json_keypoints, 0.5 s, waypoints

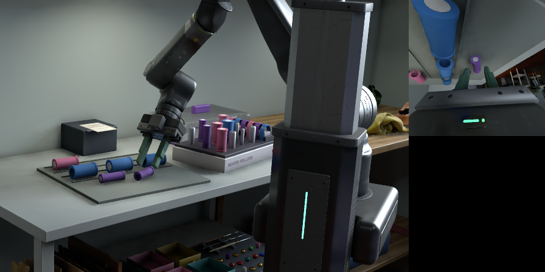R 55 472 47, -64 4 -77, -6 -100 -1, 34. Base. Camera -1404 -274 514, 90 37 -23, 39 -92 6
{"arm": {"points": [132.0, 467.2, 138.9, 56.7, 499.1, 47.1, 53.5, 445.1, 46.8]}, "base": [0.0, 0.0, 0.000]}

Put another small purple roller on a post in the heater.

{"arm": {"points": [133.0, 467.4, 119.9, 56.7, 482.5, 28.0, 55.5, 462.4, 27.8]}, "base": [-0.3, -0.1, 0.000]}
